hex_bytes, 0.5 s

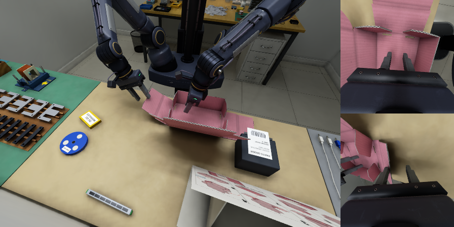R -115 479 500, 44 89 -10, -87 45 20, 48. L 85 493 454, -24 97 1, 22 4 97, 32. Base. Camera 554, 2 76 64, 100 -2 0

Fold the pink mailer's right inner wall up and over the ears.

7FF7FD84850180680A8FF7FB8017FE800800800B68800800800
